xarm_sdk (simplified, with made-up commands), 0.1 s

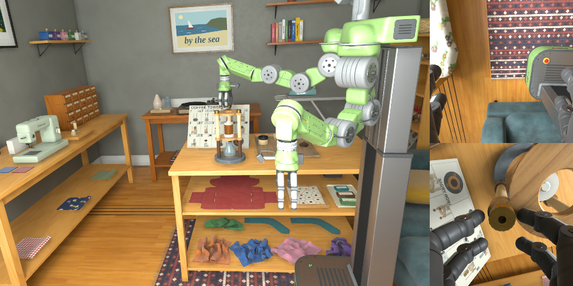R 615 -481 311, 0 0 -100, 23 97 0, 34, tips 18 -25 147, 18 25 147, -18 24 146, -18 -24 147. L 326 475 218, 1 0 -100, 0 -100 0, 126, tips 18 74 147, 18 -74 147, -18 -74 147, -18 74 147. Base. Camera 394 1386 685, 15 -94 -31, -99 -14 -5
right.set_servo_cartesian([615.4, -480.8, 311.0, 179.8, 0.1, 166.6])
right.set_gripper_position(231)
right.move_thumb(18.3, -25.3, 147.1)
right.move_index(18.4, 25.0, 146.9)
right.move_middle(-18.4, 24.4, 146.3)
right.move_ring(-18.4, -24.3, 146.6)
left.set_servo_cartesian([325.6, 475.0, 218.4, -179.8, -0.3, 0.0])
left.set_gripper_position(850)
left.move_thumb(18.4, 74.0, 146.6)
left.move_index(18.4, -74.1, 146.5)
left.move_middle(-18.4, -74.1, 146.5)
left.move_ring(-18.4, 74.1, 146.5)
base.move(0.0, 0.0, 0.0)

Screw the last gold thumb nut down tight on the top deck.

right.set_servo_cartesian([615.4, -471.6, 311.5, 179.8, 0.3, 196.2])
right.move_thumb(18.3, -25.1, 147.0)
right.move_index(18.4, 25.6, 146.8)
right.move_middle(-18.4, 24.5, 146.2)
right.move_ring(-18.4, -24.6, 146.7)
left.set_servo_cartesian([325.6, 475.2, 218.4, -179.8, -0.3, 0.0])
